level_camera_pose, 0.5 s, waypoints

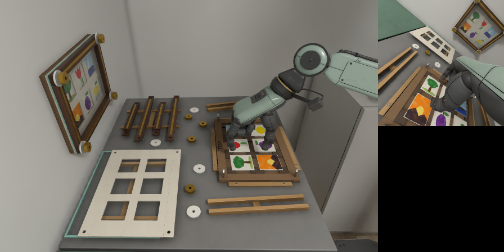R 142 465 553, 1 100 1, -100 1 4, 44, tips 20 13 149, 20 99 150, 8 53 89, -13 49 80. Base. Camera 1306, -2 58 81, 100 4 0
R535616388501600501400501504044t500500500i500500500m500500500r500500500 B500500500

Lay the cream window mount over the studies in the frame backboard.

R524611379499600500400499504044m500500499
